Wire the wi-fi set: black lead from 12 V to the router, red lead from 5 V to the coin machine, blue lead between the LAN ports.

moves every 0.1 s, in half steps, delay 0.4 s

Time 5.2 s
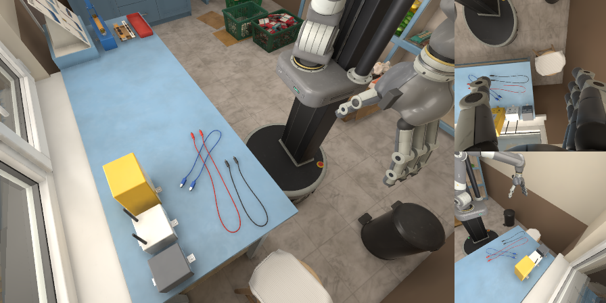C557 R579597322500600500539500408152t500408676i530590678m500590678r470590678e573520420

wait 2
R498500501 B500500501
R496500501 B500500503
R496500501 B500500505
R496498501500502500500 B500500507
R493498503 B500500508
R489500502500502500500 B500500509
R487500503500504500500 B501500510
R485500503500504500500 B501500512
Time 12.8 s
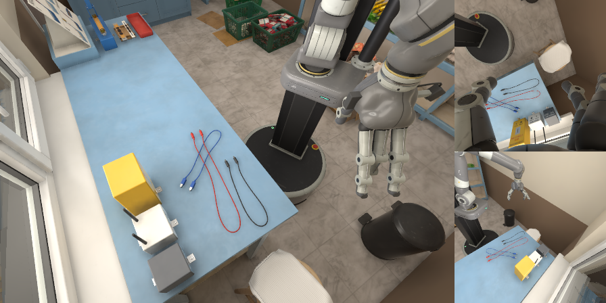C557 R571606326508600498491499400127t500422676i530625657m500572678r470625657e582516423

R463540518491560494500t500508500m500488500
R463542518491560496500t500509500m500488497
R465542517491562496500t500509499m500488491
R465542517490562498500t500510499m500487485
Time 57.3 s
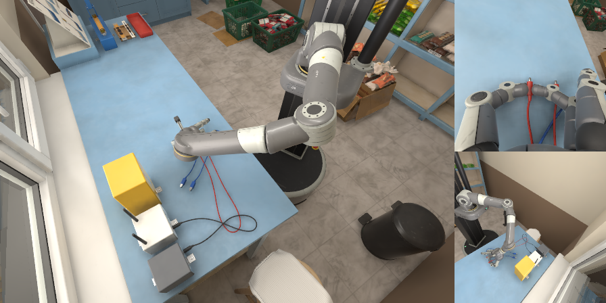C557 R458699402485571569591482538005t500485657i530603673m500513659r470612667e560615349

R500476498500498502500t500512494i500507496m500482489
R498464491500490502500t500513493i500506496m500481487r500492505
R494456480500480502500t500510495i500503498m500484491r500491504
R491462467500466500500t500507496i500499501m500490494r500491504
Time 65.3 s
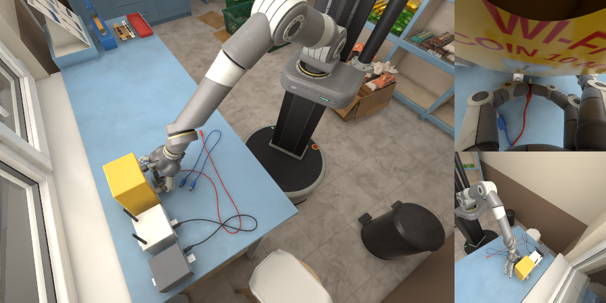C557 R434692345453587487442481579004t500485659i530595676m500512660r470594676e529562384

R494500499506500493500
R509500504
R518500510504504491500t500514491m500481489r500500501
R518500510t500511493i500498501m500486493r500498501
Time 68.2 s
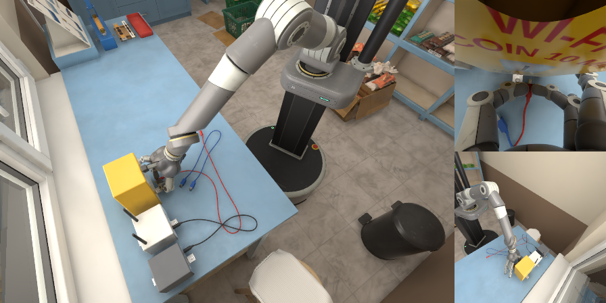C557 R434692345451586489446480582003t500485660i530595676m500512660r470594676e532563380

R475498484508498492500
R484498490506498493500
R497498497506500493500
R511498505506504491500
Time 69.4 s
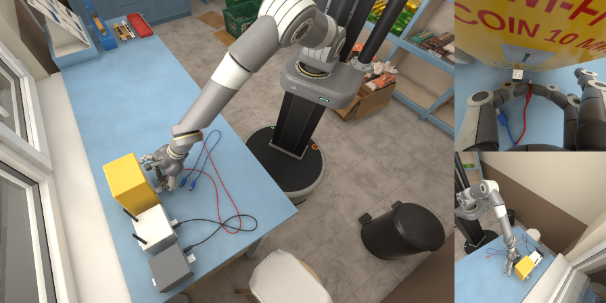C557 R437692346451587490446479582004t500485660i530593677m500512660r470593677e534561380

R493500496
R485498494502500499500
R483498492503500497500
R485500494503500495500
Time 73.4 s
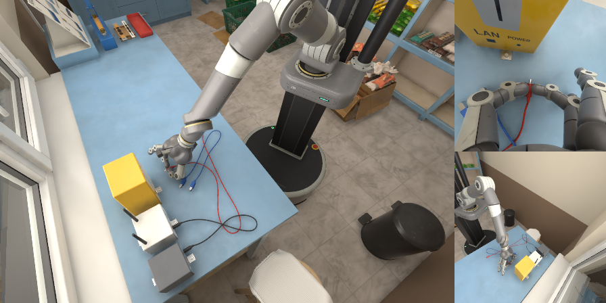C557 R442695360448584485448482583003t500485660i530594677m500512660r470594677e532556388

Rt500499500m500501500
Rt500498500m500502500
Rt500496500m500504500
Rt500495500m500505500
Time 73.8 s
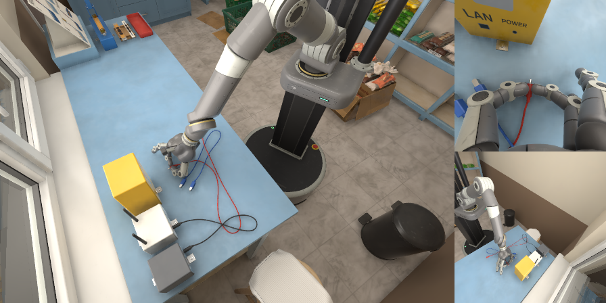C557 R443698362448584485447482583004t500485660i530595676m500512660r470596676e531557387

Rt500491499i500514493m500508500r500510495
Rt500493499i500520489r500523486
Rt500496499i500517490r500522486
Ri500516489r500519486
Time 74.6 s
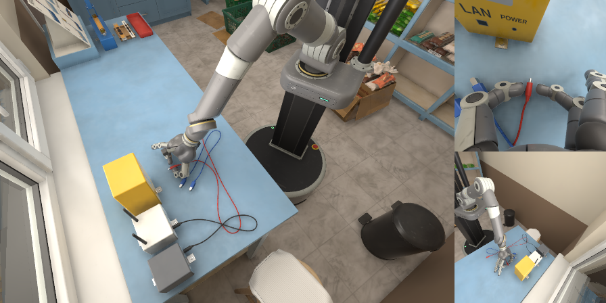C557 R444698362448584485448482583021t500477658i530613666m500521660r470617664e530557388

R507472504490496516500e510476500
R521472509490500516500e518476494
R534482512490502516500e523482489
R540486515490504516500e525490487
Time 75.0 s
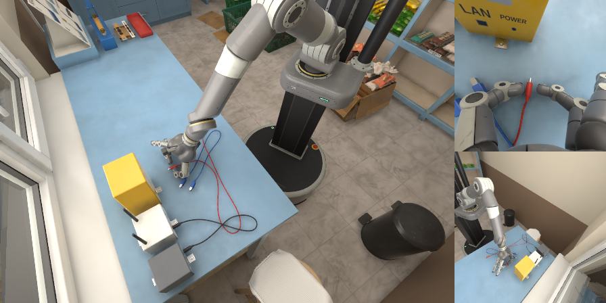C557 R444698362447583484448483584022t500476658i530624658m500521660r470624658e531556389

R537484517491504514500e523490489
R522490509494502509500
hold
hold
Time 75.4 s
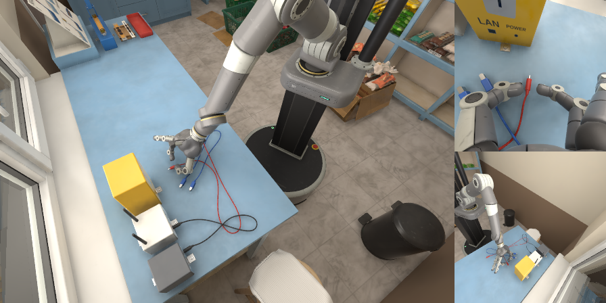C557 R449693364438575478449483585022t500476658i530624657m500521660r470624658e535551387

hold
R492508498502504500500
R484516496502506500500
R475524492500508500500
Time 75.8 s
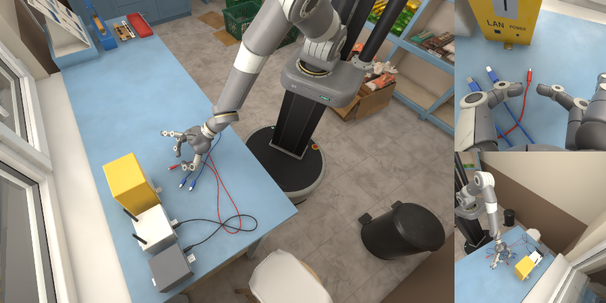C557 R453691366433570476452484586022t500476658i530624657m500521660r470624658e537551386

R471528491500508498500t500501500
R476524490502506499500
R481518492
R489510495
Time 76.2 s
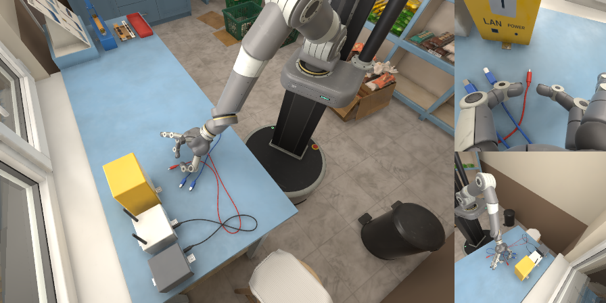C557 R450693365432570478454483587022t500476658i530624657m500521660r470624658e536555383

R492506498
R497502497
hold
Rt500499500
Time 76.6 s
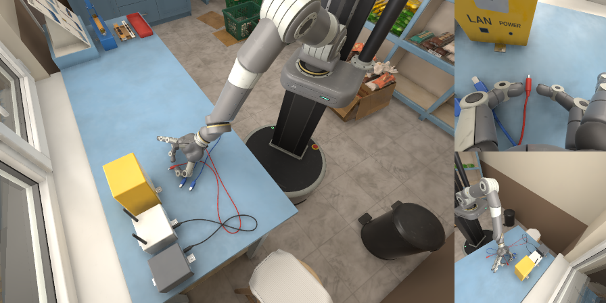C557 R445698363432571482457482589022t500476658i530624657m500521660r470624658e534560380

hold
Rt500503500m500495500
Rt500504501
Rm500495500
Rt500504500m500495500
Rt500504500m500495500
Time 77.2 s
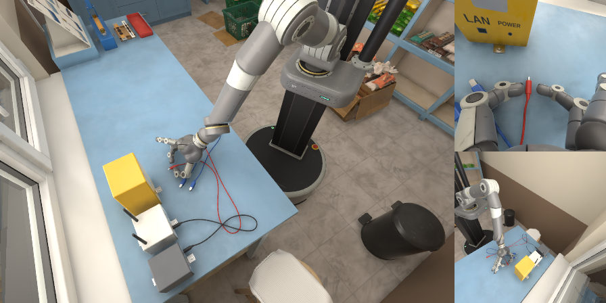C557 R445698363432571481457483589021t500477657i530624657m500521660r470624658e534560380

Rm500495500
Rt500504500m500495500
Rt500504500m500495500
R500502500t500500499m500499499
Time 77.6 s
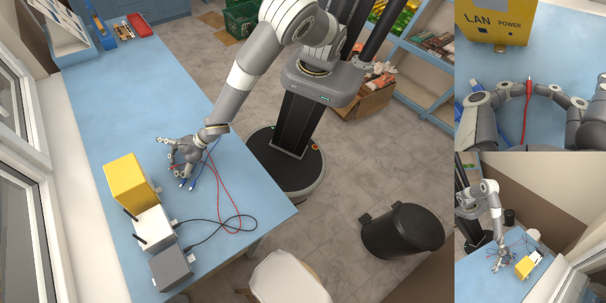C557 R445698363432571481457483589011t500481658i530624657m500515660r470624658e534560380

Rt500501498i500497503m500496497r500498501
R500504500i500493506m500495496r500494505
R500504500t500503498i500493506m500494497r500493506
Rt500503499i500492506r500492506
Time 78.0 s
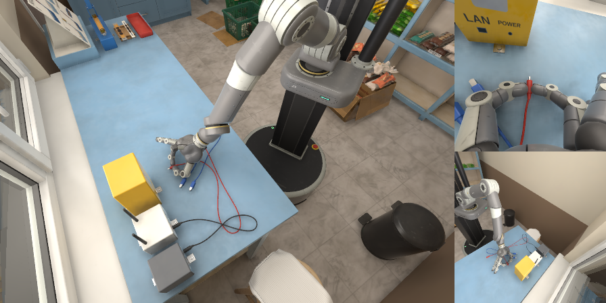C557 R445698363432571481457483589004t500484659i530624657m500511661r470624658e534560380

Ri500492506r500492506
R500504500i500492506r500492506
Ri500492505r500492505
R500506500i500493505r500492505
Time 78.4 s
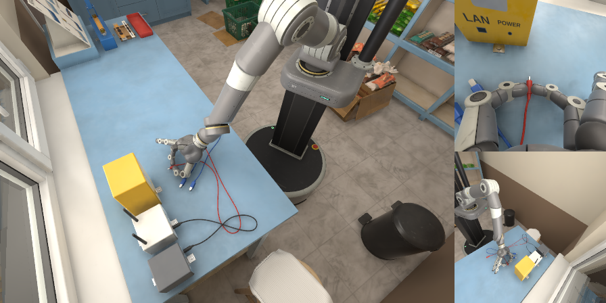C557 R444699363432571481457483589005t500483657i530618662m500511660r470619662e534560380

hold
R500504500i500495503r500492505
R500504500498500500500i500498501r500492505
hold
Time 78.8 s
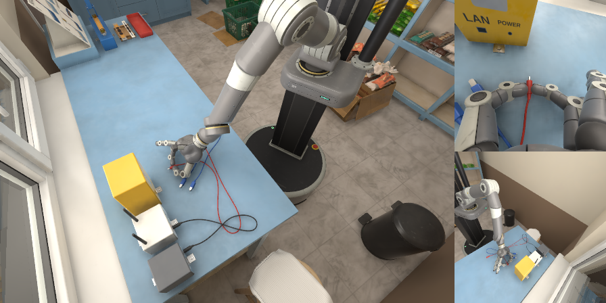C557 R444699363432571481457482589004t500484658i530609669m500511660r470612667e534560380

Ri500499500r500492505
hold
R500500500500500500500t500504498m500492496r500494504
R500492500t500508496m500486492r500495503
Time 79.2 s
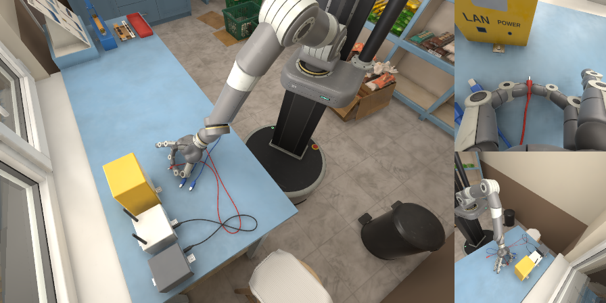C557 R444699363432571482457482589004t500483658i530604672m500511660r470610668e534560379

R501482496496500499500t500513493i500499500m500479487r500495503
R501468494496498499500t500514492i500496502m500478485r500496502
R499458485500494498500t500511494i500494503m500483489r500494503
R495464458505488495500t500508496i500492504m500488493r500493503
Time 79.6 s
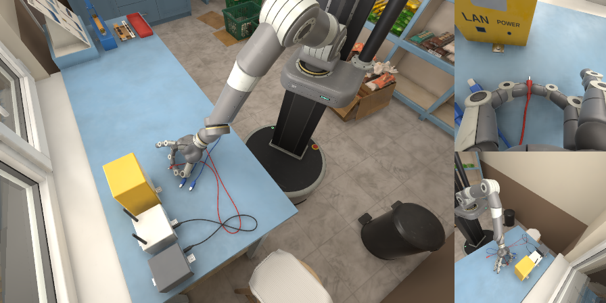C557 R445698363432571483457481588004t500483658i530603672m500511660r470607670e535560379

R488478436508484494500t500507496m500489493r500494503
R477496441505486495500i500497501r500494503
R471506458
R469510474m500488493r500498501
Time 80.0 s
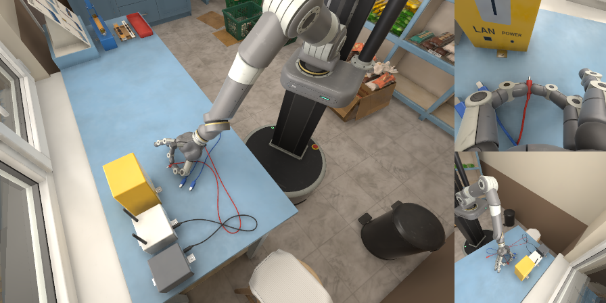C557 R445691360433572480455482587004t500484658i530599674m500511661r470601673e537554382

R476510480500498500500m500489493r500499500
R482506488
R487504493
hold
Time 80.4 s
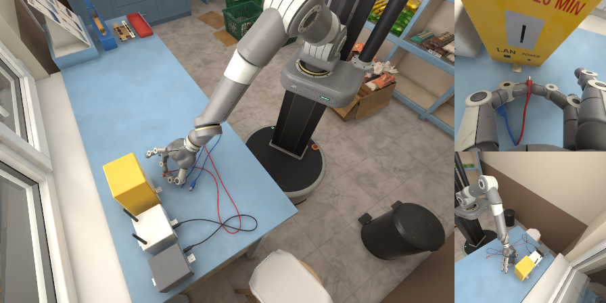C557 R439691349437574478447480583004t500484658i530594676m500511661r470595676e535558381

hold
hold
R496498499499500504500
R492496498499500506500
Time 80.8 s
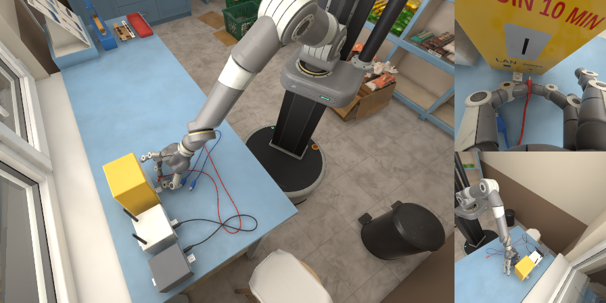C557 R436692346437574477447480582004t500484658i530594676m500511661r470594676e533560380

R492496498497498505500
R494496499497498505500
R496498501
hold
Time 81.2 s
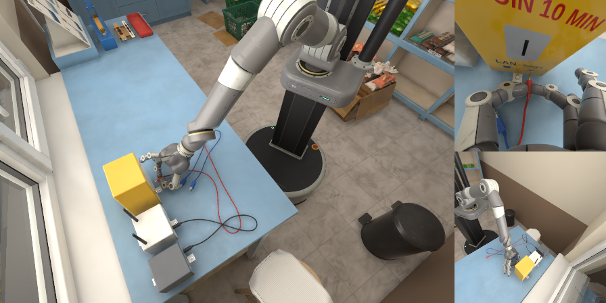C557 R435692346436573477447480582004t500484658i530594676m500511661r470594676e534560380

hold
hold
R500502500499500504500
R499502498497498505500
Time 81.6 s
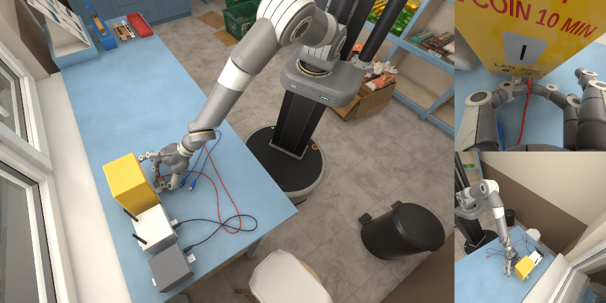C557 R434691346434571475447479582004t500484658i530594676m500511661r470594676e533561380

R495502497
R491500496
R493500494
R493500494
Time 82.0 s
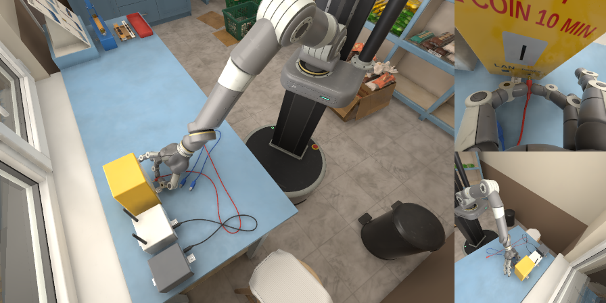C557 R434691346433570475447479582004t500484658i530594676m500511661r470594676e533561380

R493498494
R491498494t500508496m500487492
R491498494t500510495m500484491
R491498494t500511494m500482489
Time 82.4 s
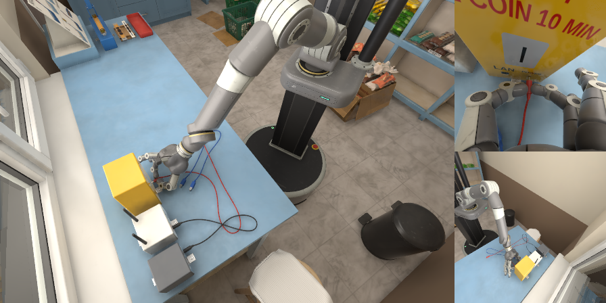C557 R433692345433569474447479582004t500483658i530594676m500511661r470594676e532562380

R493498494t500512493m500481488
Rt500514491m500479486
Rm500478485
hold
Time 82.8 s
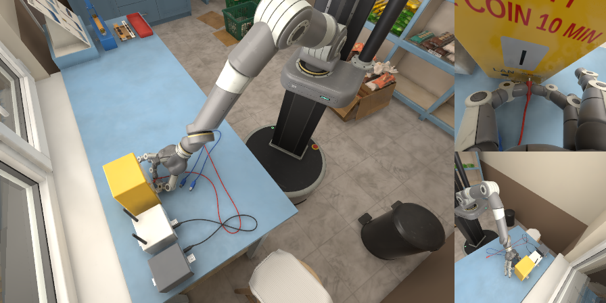C557 R432692344433569474447479582004t500483659i530594676m500511660r470594676e531563380

hold
hold
hold
hold
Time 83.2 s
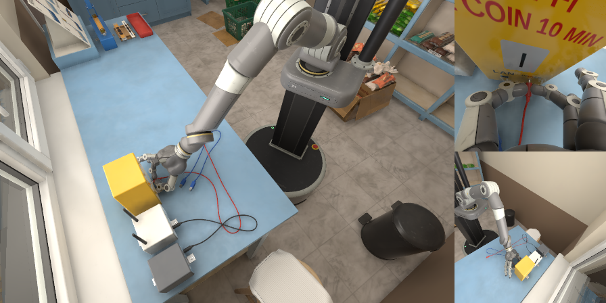C557 R431692344433569474447479582004t500483659i530594676m500510660r470594676e531563380

hold
hold
R495500497t500515491m500479487
hold
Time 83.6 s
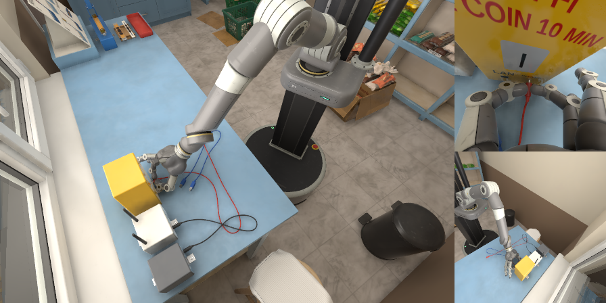C557 R431692344433569474447479582003t500483659i530594676m500510660r470594676e531563380

R493498494
R491498494
R491498494
hold
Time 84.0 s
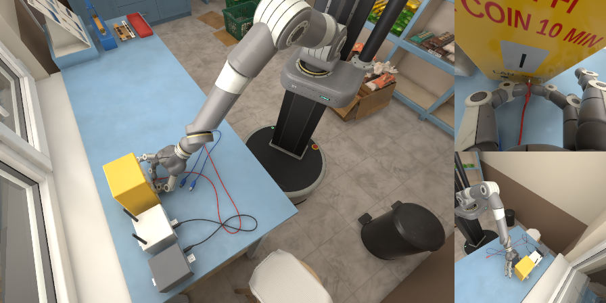C557 R431692344433569474447479582003t500483659i530594676m500510660r470594676e531563380

hold
hold
hold
hold
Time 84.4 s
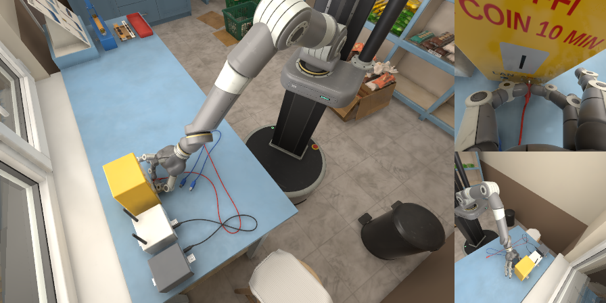C557 R431692344433569474447479582003t500483659i530594676m500510660r470594676e531563380

R493500494
R491500494
R489500493
R488500491
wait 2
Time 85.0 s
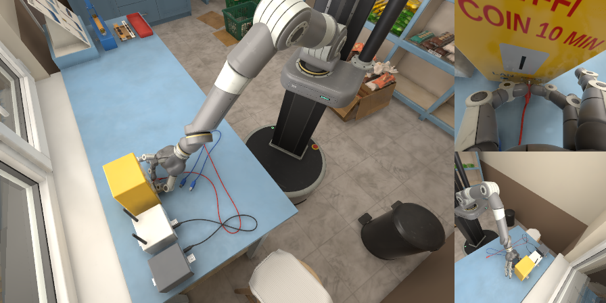C557 R431692344433569474447479582002t500484659i530594676m500510660r470594676e531563380

R491500494
hold
hold
R491500494
